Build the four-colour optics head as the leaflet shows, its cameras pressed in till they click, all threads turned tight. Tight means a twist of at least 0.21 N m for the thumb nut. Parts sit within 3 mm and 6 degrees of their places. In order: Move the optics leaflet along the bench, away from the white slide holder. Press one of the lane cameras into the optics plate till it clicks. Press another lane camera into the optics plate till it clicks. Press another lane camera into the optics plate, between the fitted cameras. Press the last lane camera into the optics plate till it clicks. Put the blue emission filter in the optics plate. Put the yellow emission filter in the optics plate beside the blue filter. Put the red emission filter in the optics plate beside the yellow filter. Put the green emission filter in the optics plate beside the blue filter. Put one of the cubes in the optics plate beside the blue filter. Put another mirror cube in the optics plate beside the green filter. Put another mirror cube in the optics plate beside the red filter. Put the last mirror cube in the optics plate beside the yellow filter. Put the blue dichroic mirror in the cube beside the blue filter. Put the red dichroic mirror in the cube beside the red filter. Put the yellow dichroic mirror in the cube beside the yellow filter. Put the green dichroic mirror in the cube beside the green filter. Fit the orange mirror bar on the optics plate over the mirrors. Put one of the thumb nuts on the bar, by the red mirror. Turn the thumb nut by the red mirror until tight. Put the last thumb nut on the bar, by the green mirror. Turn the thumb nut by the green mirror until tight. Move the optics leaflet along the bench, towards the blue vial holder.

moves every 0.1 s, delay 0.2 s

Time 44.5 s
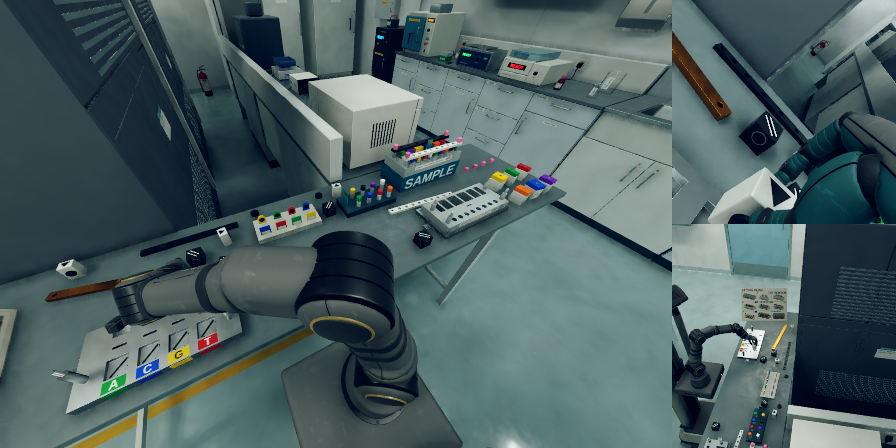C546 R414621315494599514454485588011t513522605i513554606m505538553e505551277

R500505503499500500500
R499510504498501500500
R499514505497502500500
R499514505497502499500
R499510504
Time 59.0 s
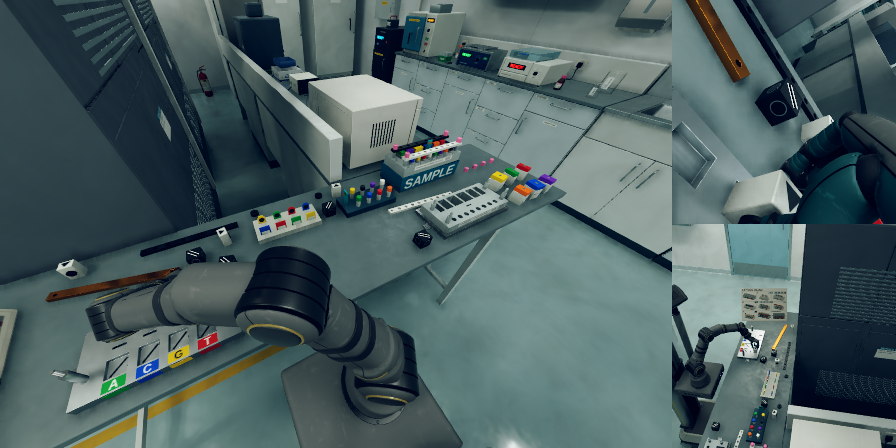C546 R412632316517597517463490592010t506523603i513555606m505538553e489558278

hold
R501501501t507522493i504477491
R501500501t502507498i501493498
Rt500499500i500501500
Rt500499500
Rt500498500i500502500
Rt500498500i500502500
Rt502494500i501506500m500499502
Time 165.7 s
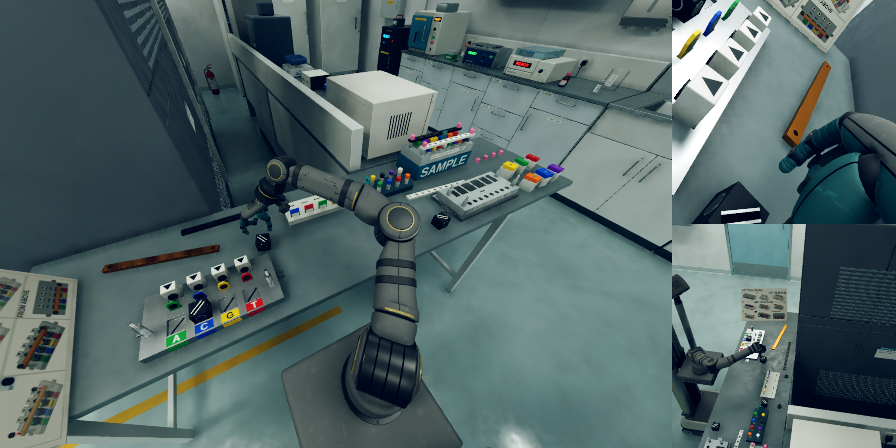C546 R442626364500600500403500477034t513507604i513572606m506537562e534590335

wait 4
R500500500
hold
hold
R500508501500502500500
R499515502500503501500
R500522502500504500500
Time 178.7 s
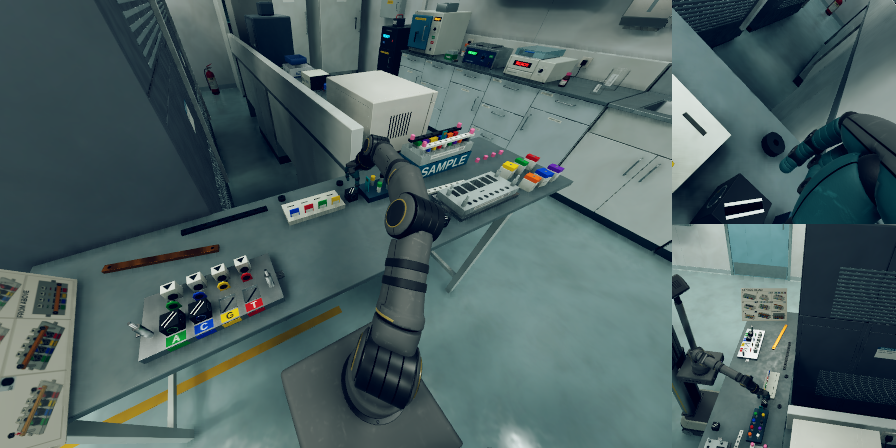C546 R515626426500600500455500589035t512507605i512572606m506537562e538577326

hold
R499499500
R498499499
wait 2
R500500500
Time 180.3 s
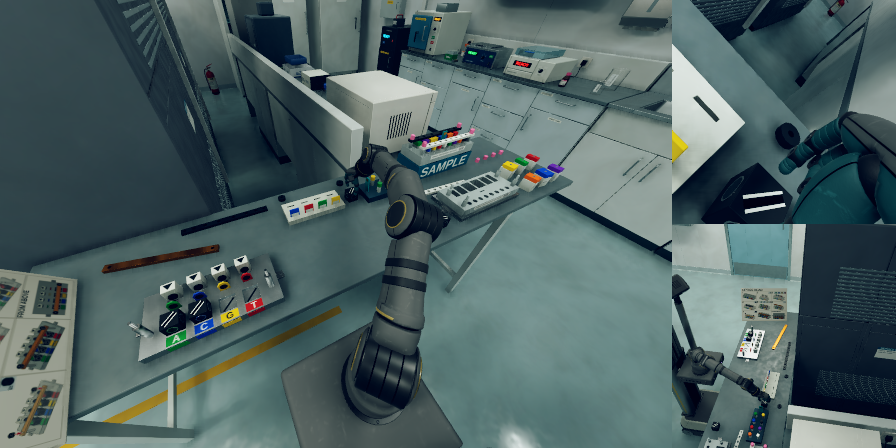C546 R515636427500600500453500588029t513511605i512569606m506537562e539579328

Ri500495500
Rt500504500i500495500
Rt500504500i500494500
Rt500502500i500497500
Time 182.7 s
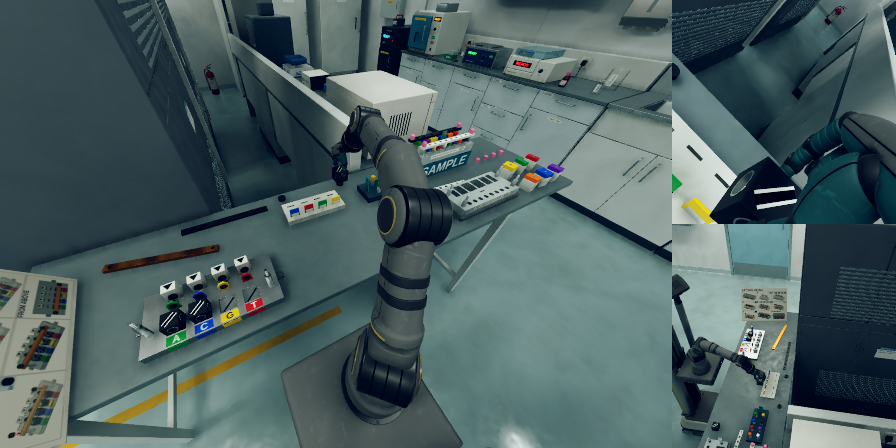C546 R500600404500600501453499588022t513515604i512562605m506538553e528555303

R462499443
R462500443
R462500443
R461500443
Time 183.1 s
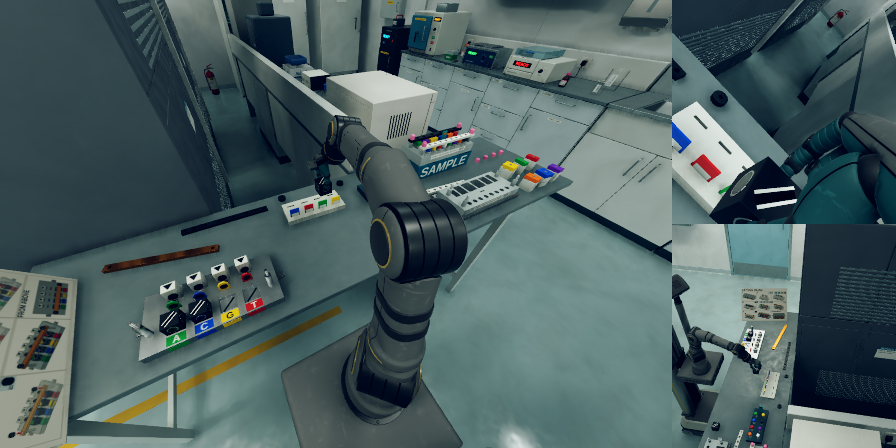C546 R486600383500600501453499589022t513515604i512562605m506538553e522549286

R462499443
R462499444
R462499444
R462500444
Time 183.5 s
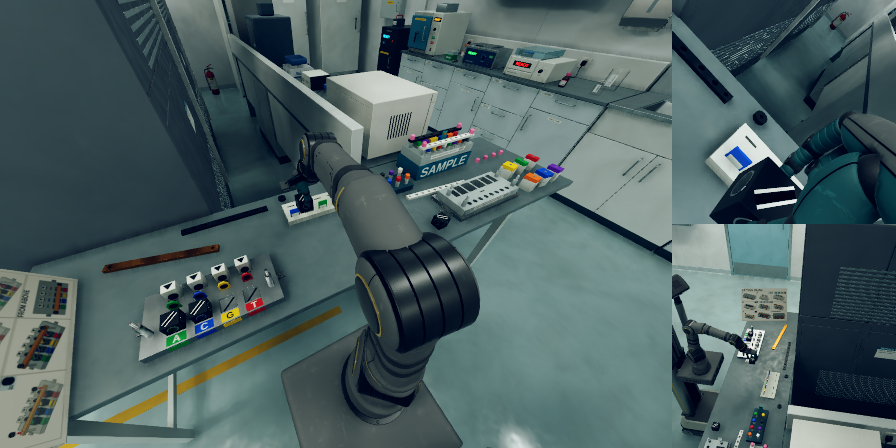C546 R473599364500600501453499588022t513515604i512562605m506538553e518548269

R462501444
R462503444
R463509445
R463516446499501499500
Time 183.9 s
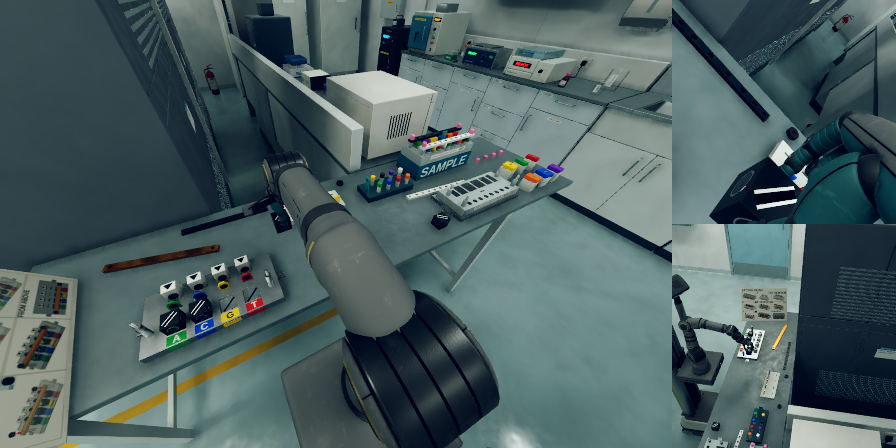C546 R461600345500600501453500588022t513515604i512562605m506538553e516551256

R466526450e501508478
R470536456e505504488
R477547465500500500500e504501496
R484555475e499499502
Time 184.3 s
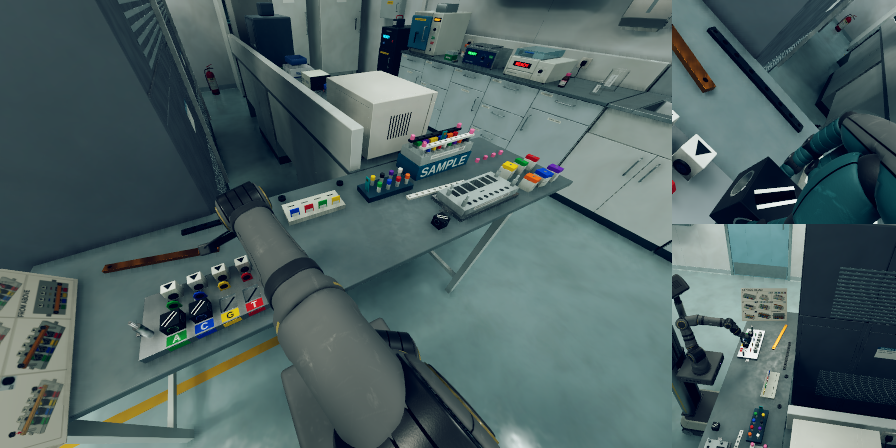C546 R449607327501600500454500589022t513515604i512562605m506538553e516554248

R490553485e495498506
R495545493
R498530497
hold
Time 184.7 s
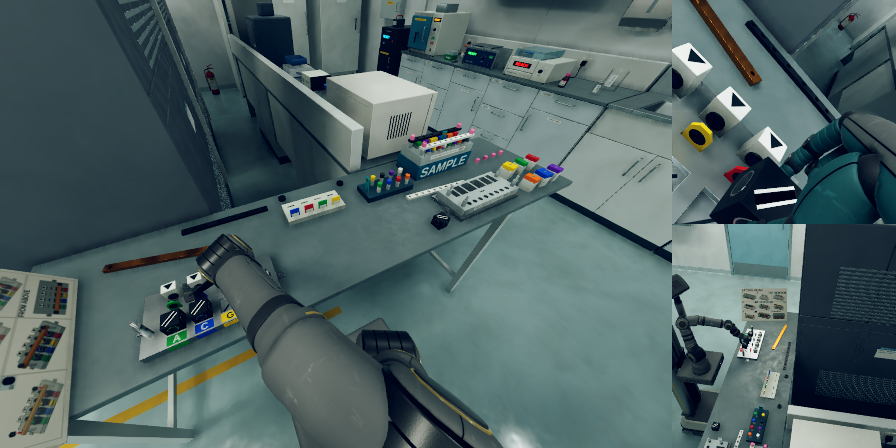C546 R445625320501600501454500589022t513515604i512562605m506538553e515554249

hold
hold
hold
hold
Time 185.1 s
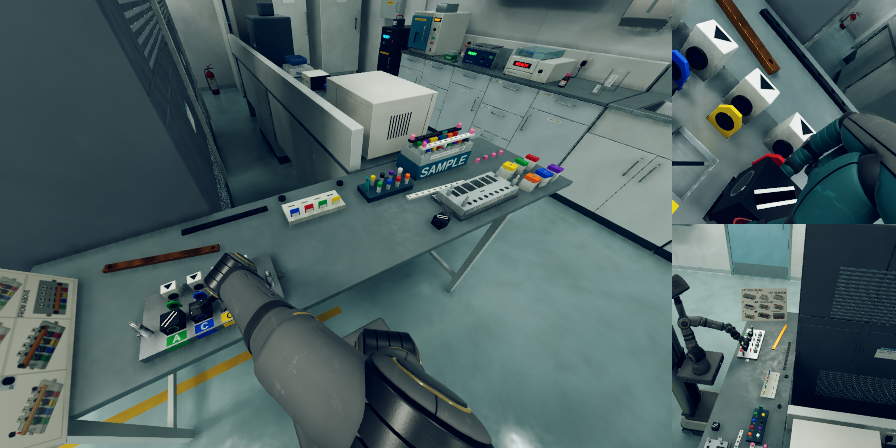C546 R445629320501600500454500589022t513515604i512562605m506538553e514554249

hold
R501500502
hold
hold
R501500502
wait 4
R500500501501500497500
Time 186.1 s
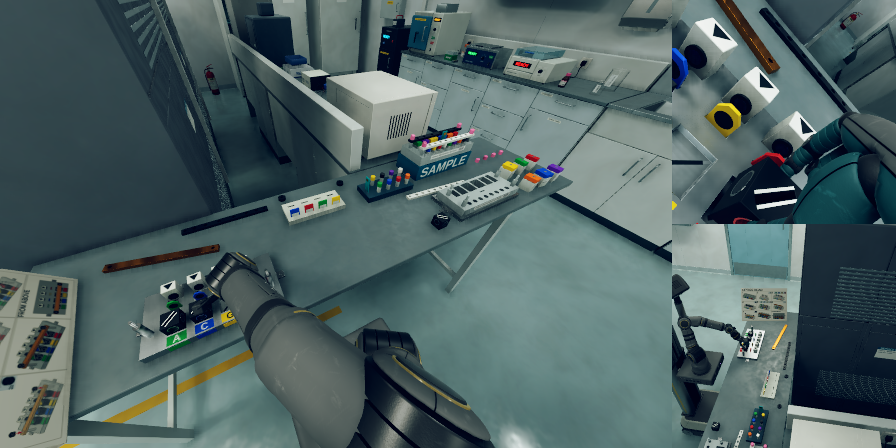C546 R445629320501600500454500589022t513515604i512562605m506538553e514554250

R500501501501500495500e495500502
R499501501502501493500
R499501501502501494500e494499504
R500502501
R500502501500500498500
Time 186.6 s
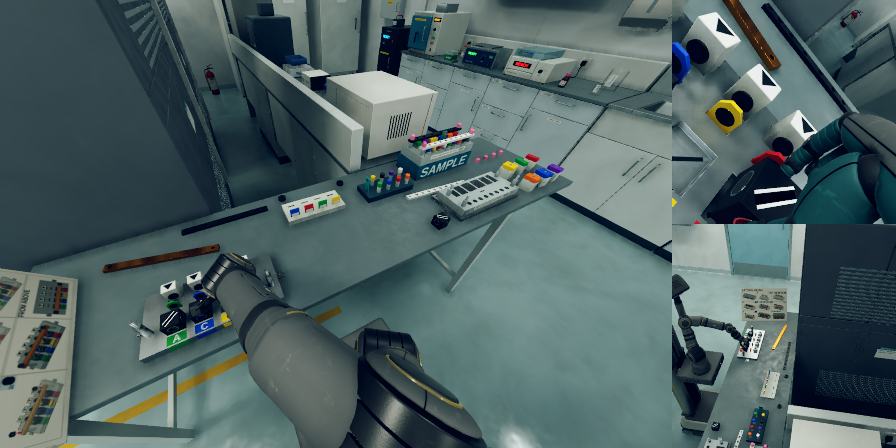C546 R445629320507600502455501589022t513515604i512562605m506538553e512554250

R501503501500500499500
R500503501
R500504501
R500504501
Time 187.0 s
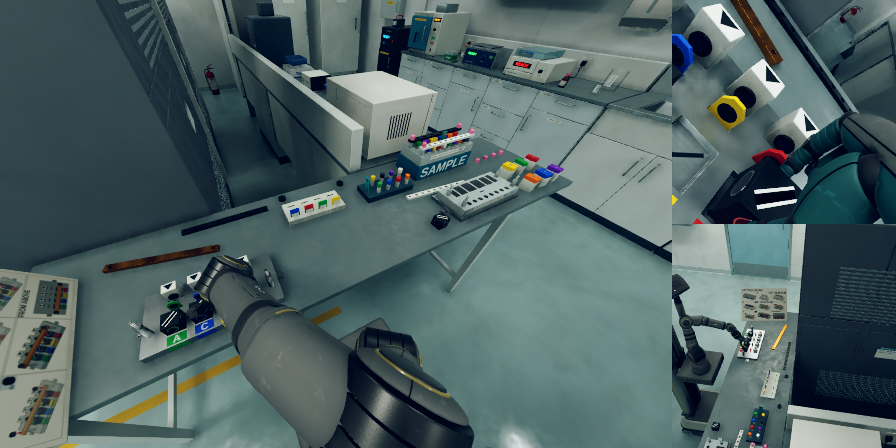C546 R445630320509600503455502589022t513515604i512562605m506538553e511554251

R501505501
R501505501
R501505501
R501505501
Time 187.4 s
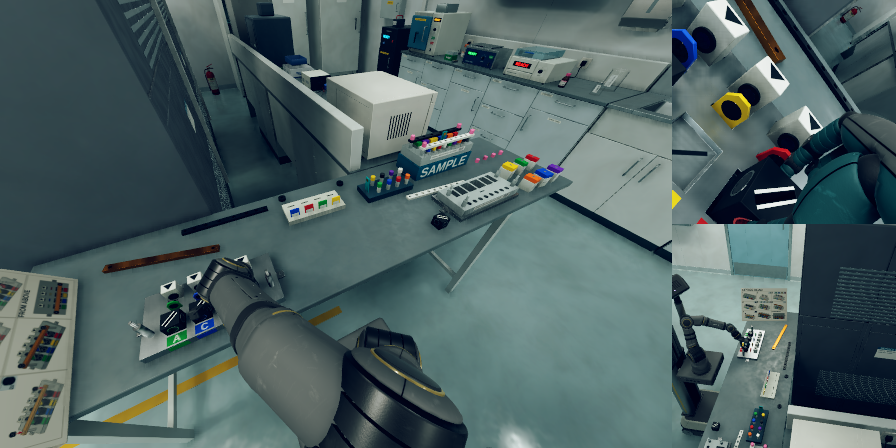C546 R445632320509600503455501589022t513515604i512562605m506538553e510554251

hold
hold
hold
R501499502
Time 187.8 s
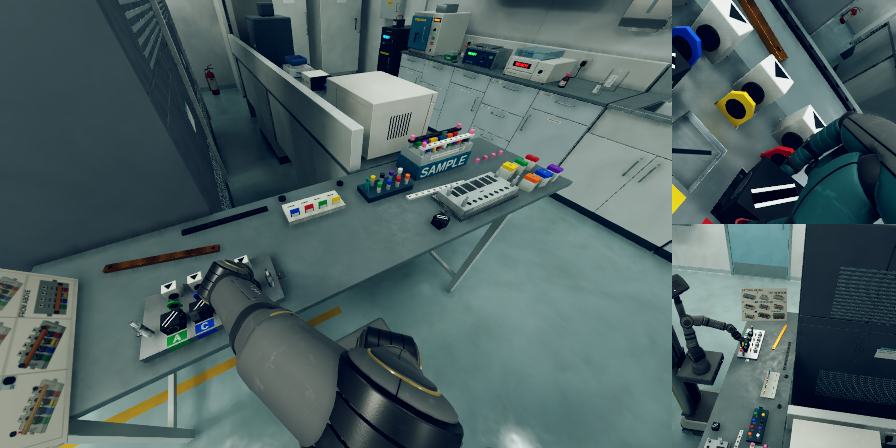C546 R444633320509600503455501589022t513515604i513562605m506538553e510554251

R501495502499500500500
R502494502498500503500
R502495502496500507500
R503496502494500511500
R503497502493500514500
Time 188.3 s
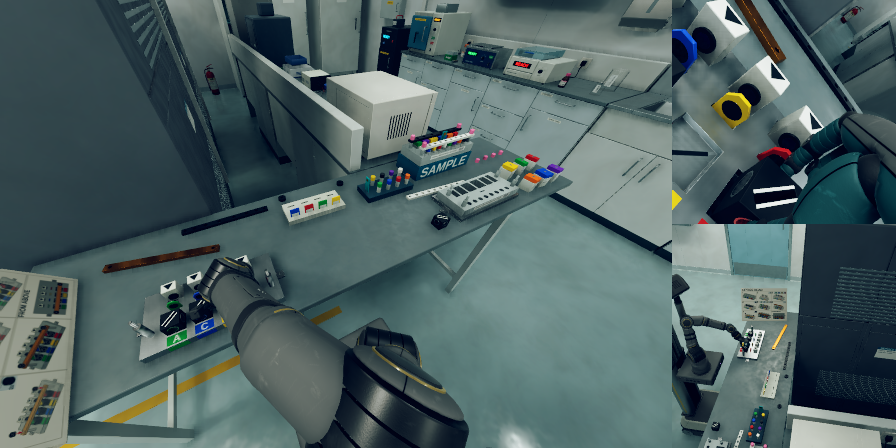C546 R445631320506600501455502589022t513515604i512562605m506538553e512553252

R503498502493500514500
R503499502494501512500
hold
hold
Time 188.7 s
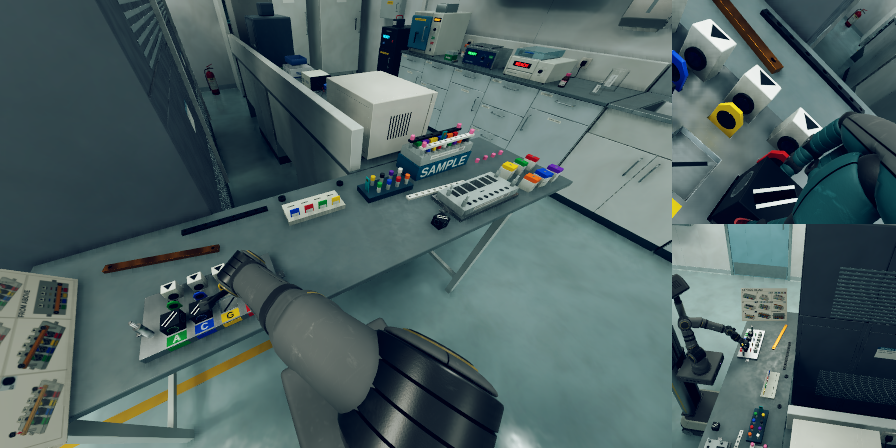C546 R445631320490599493455502589022t513515604i512562605m506538553e517551255

hold
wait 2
R500500500503499497500
R499500499505499494500
R498501499505499494500
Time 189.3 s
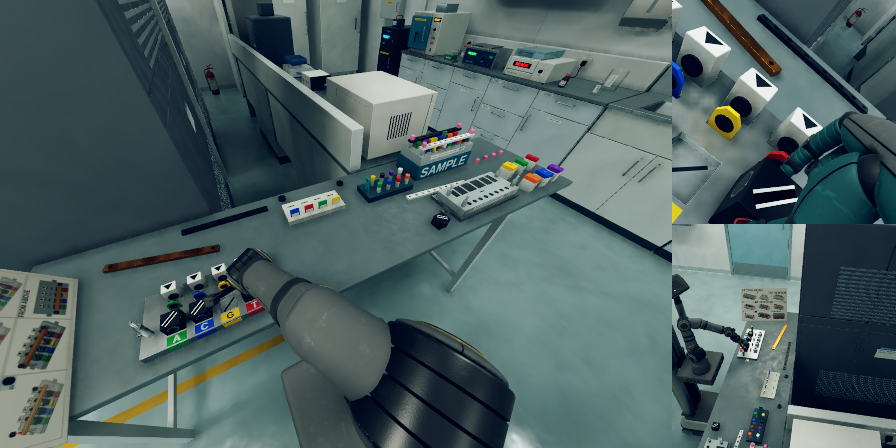C546 R445631320489599493455502589022t513515604i512562605m506538553e518551255

R499501500
R500502501
R501503501
R501505501
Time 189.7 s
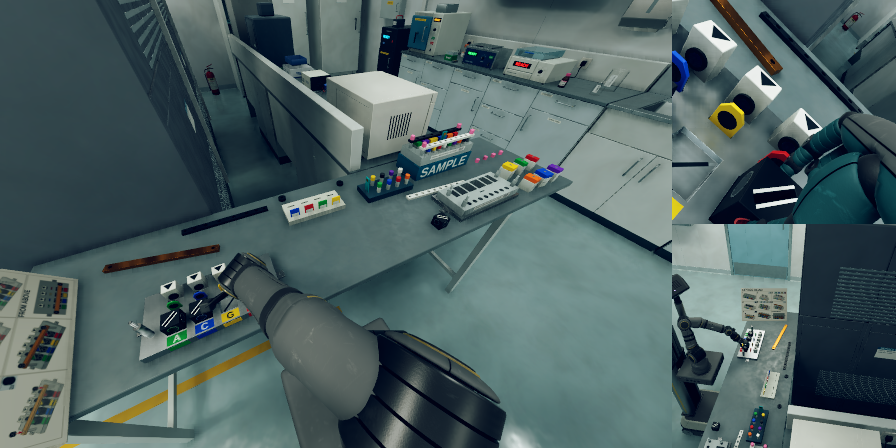C546 R445631320494600497454500589022t513515604i512562605m506538553e516552253

R500505501
R500505501
R500505501
hold
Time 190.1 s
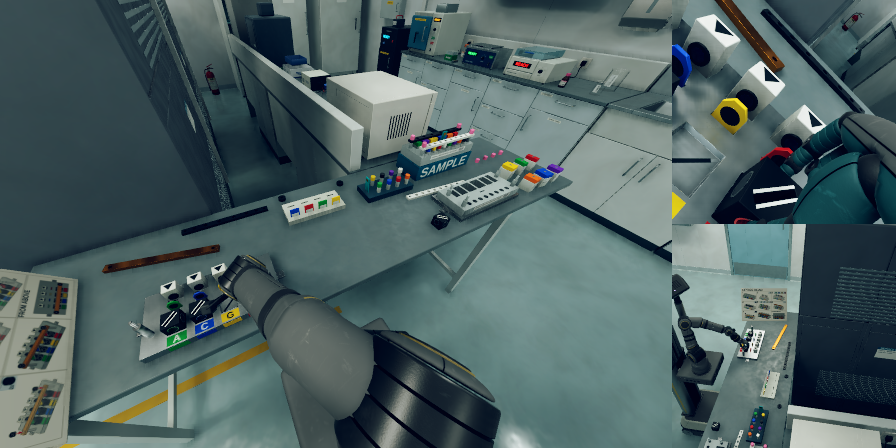C546 R445633320495600497454500589022t513515604i512562605m506538553e515552254

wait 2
Rt502513498i502487498
R501500501t500505499i500496499
Rt500499500i500501500
Rt500499500i500501500
Rt500498500i500501500
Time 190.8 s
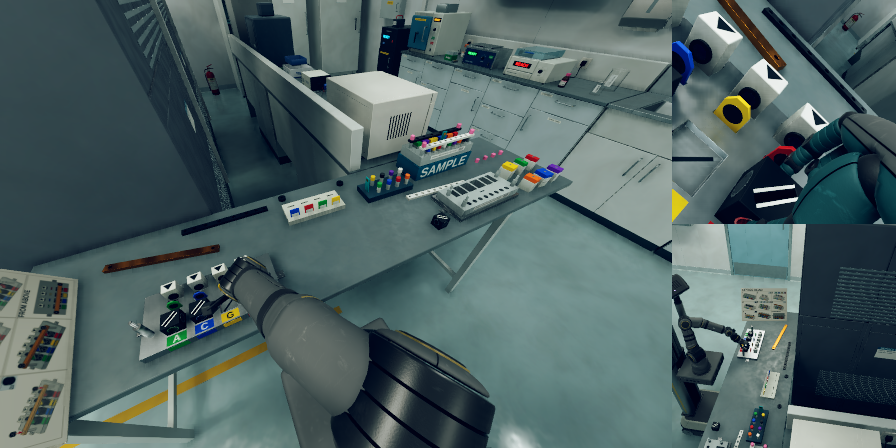C546 R445634320494600497454500589025t513513604i512564605m506538553e515552254

Rt500498500i500502500
Rt500494500i500506500m500500501
Rt500495500m500499505
Rt500497500m500500505
Ri500501500m500500505
R500494501t500501500m499500505
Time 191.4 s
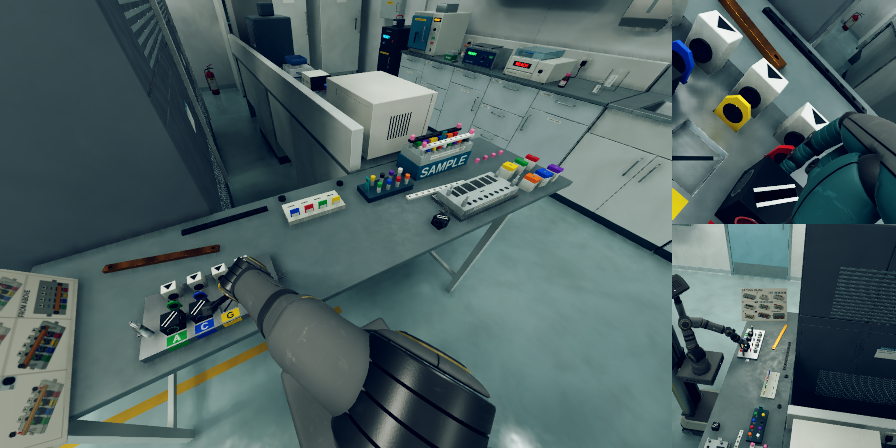C546 R445634320494600497454500589032t513508604i512570605m506537557e515552254

R500484501
R504472504500503500500
R512461509500508500500
R524459517500512500500m500500501
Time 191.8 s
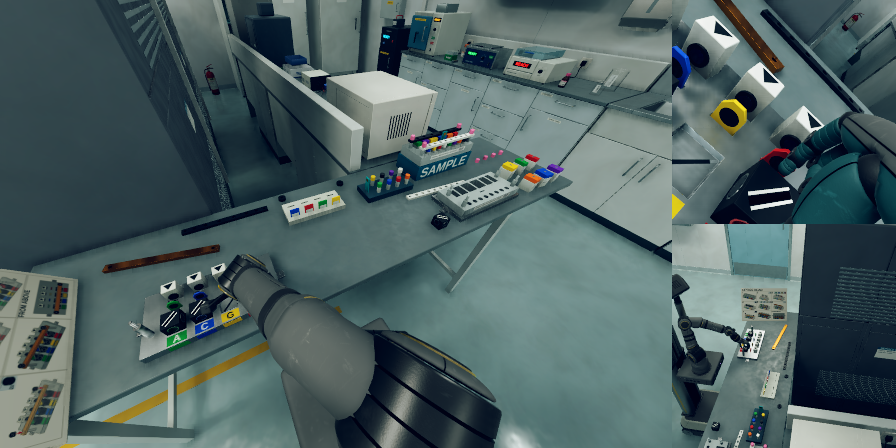C546 R445630320494600497455500589031t513509604i512570605m505537561e517552253

R537463526500515499500
R547473533500517499500t500497500i500503500
R553482538500518499500
R556489540500518499500i500502500
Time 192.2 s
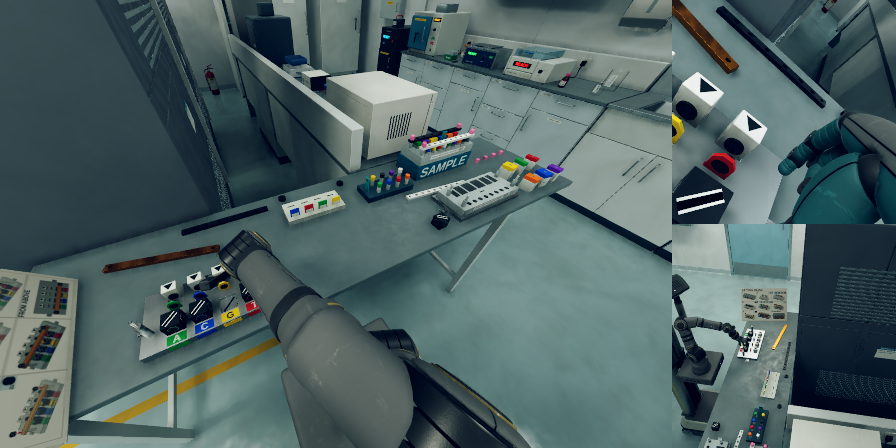C546 R455617327494600498469500595032t513509604i512570605m505537562e520554248

R558495540500518499500t500499500
R559498540500518499500
R559500539500518499500
R559500538500518498500
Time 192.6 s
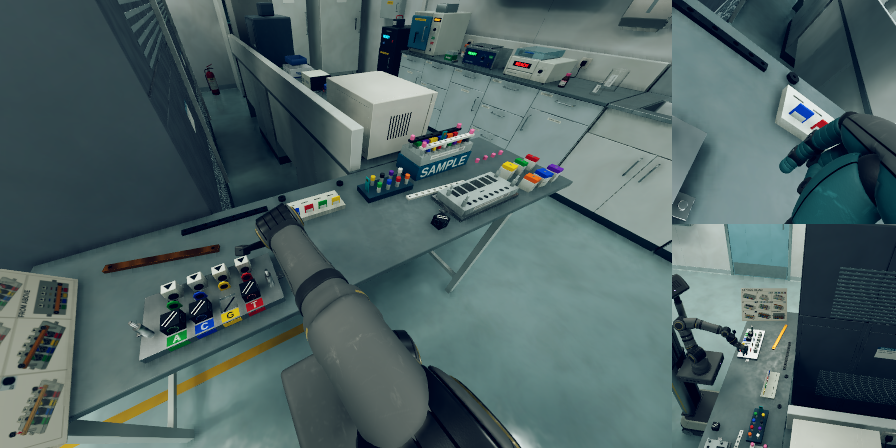C546 R473615341494600499489500599035t512507604i512572605m505537562e519554248

R560500537501518498500
R560500536501518498500
R561500535501518499500
R562500534500518499500
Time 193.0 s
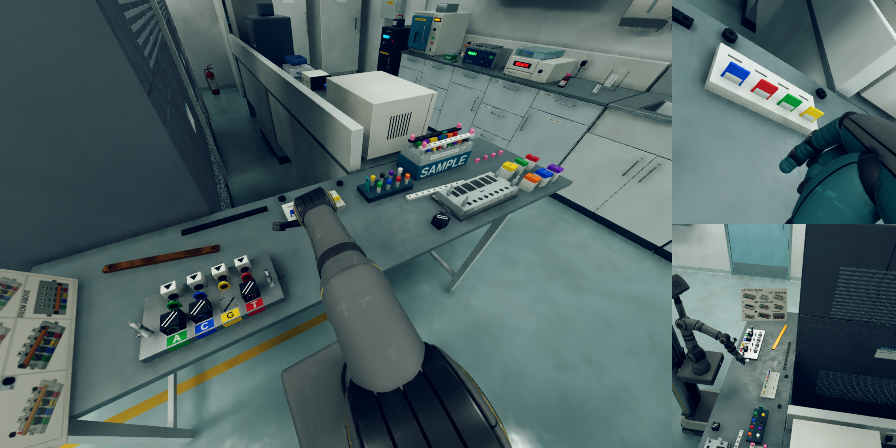C546 R493614353496600500509500600035t512507604i512572605m505537562e516552253

R563500532500518499500
R563501531500518499500
R564501530500518499500
R564501528500518499500
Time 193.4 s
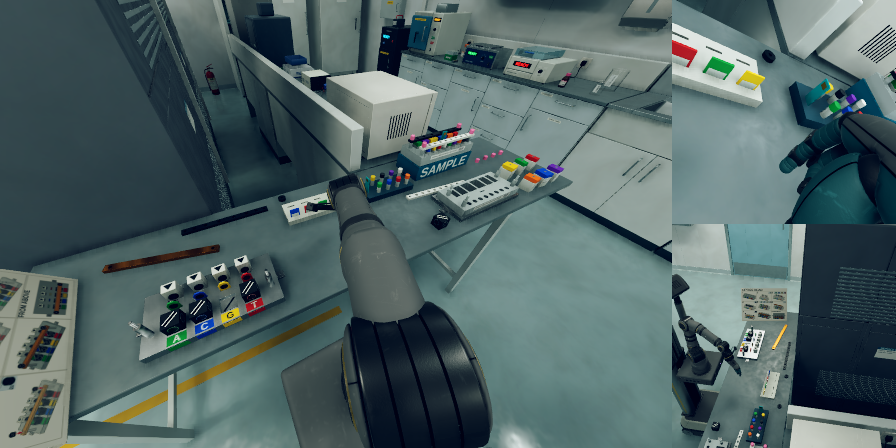C546 R513614364496600500530501596035t512507604i512572605m505537562e516550262

R565500527500518498500
R566500525500518498500
R566500524500517499500
R566500523500517499500
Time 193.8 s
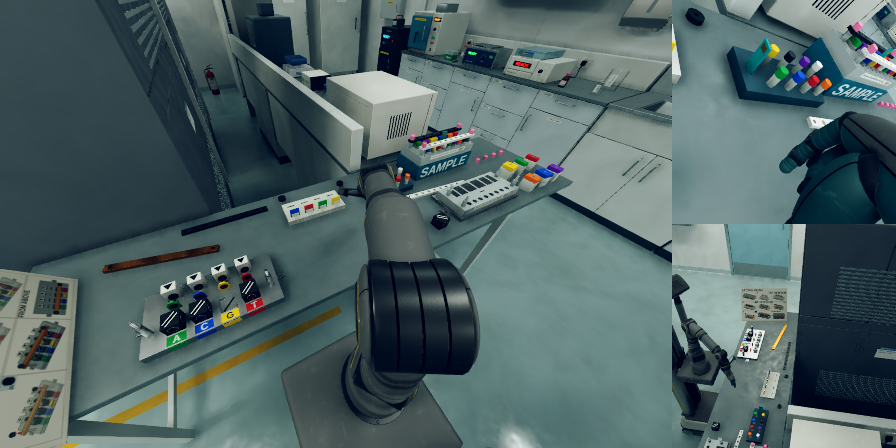C546 R537614374498600500551501586035t512507604i512572605m505537562e519548273

R567500522500518499500
R567501520500518498500
R567501519500518499500
R567503519500518499500
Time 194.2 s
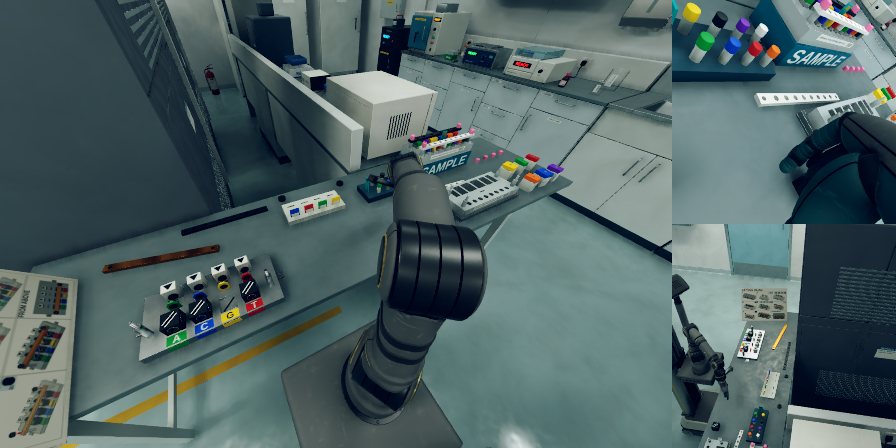C546 R559615381498600500567501574035t512507604i512572605m505537562e526549284

R567506518500518499500e531514533
R565512518500517499500e532517533
R561519517500517499500e531520533
R550525514501515499500e525519530
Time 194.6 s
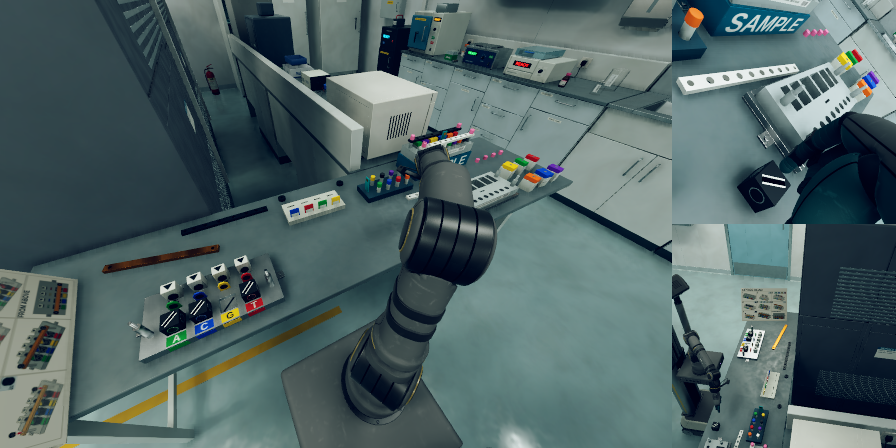C546 R578616386499600500579501561035t512507604i512572605m505537562e536553295

R534529510500513499500e517516525
R518525506501509499500e510511516
R507516503
hold
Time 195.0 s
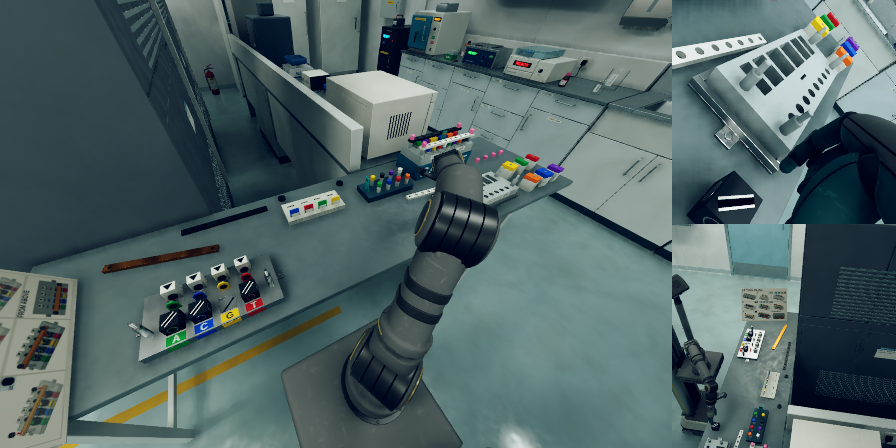C546 R592625390499600499588501548035t512507604i512572605m505537562e543558304

hold
R500500501
hold
hold
R500507502
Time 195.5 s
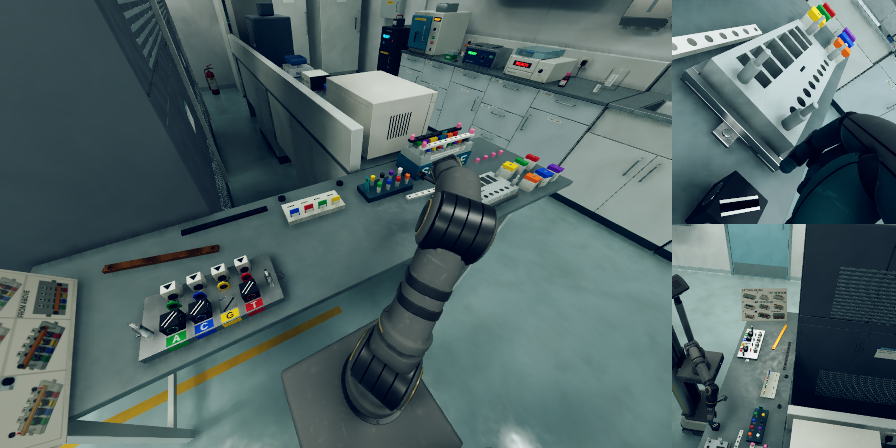C546 R593626390500600500588500547035t512507604i512572605m505537562e543559305

R500515504499499499500
R500522504
R499523503t500503500i500498500
R499522501t500505500i500496500
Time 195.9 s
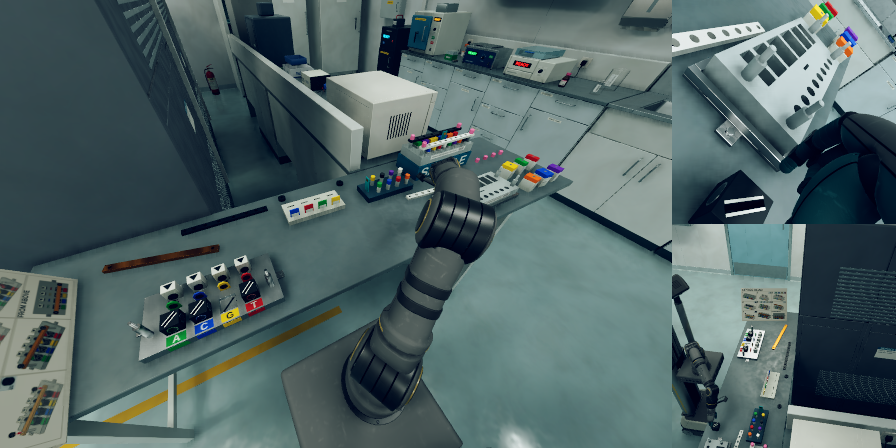C546 R593631391500600500588500547035t512507604i512572605m505537562e544560306

R499518500t500505500i500496500
R500512500t500505500i500495500
Rt500504500i500495500
Rt500504500i500495500
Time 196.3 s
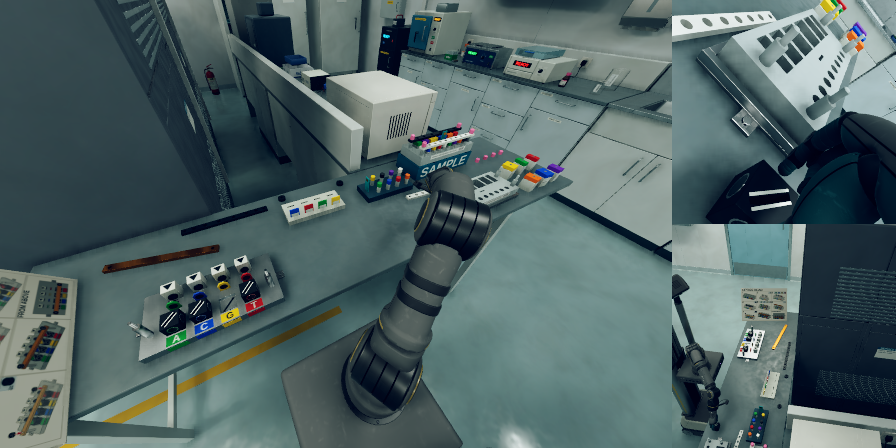C546 R593637391501600500588500547027t513512604i512567605m505537562e544561308

Rt500504500i500495500
Rt500504500i500494500
Rt500502500i500496500
Rt500508499i501491498m500500498
Rt501515497i502485496m500500497
Rt501517497i502484496
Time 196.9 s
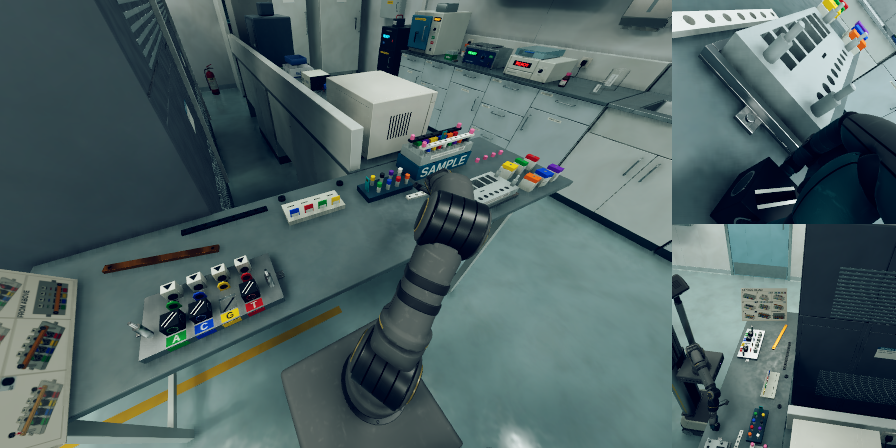C546 R593637391500600500588500547022t513515604i513562605m505537560e544561308

Rt501518496i502484496m500500497
R499500500
Rm500500497
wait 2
R499488500500499500500i502483496m500500498
R498475499500497500500
